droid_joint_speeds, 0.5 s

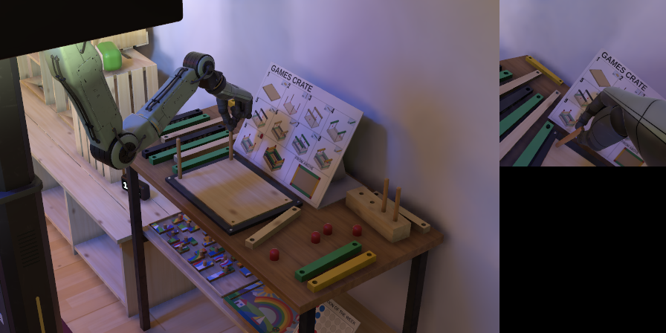R joints -13 11 105 -9 -80 13, 633 117 141, 0 0 -100, 100 -2 0, 0, tips 13 47 149, 27 65 150, 8 54 85, -14 51 75. Torso joints 745. Base. Camera -604 -1616 1289, 51 68 -52, 80 -60 0

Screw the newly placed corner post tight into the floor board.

[0.00, 0.00, 0.00, 0.00, 0.00, 0.00, 1.00, 0.000, -0.021, 0.004, -0.009, 0.022, 0.006, 0.000, 0.000, 0.000, 0.000, 0.000, 0.000, 0.000, 0.000, 0.000, -0.002]
